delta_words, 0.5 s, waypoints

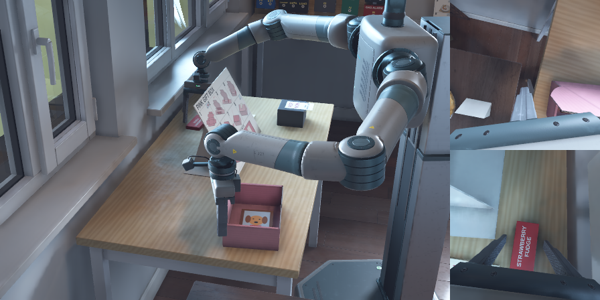R -112 984 2272, -8 96 -25, -95 1 33, 100. L -4 867 1288, 0 100 0, -12 0 99, 0. Base. Camera 1000, 0 44 90, 100 0 0

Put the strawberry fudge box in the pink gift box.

R away 1 tipaway 0 close 51 L right 0 open 4 B500500500
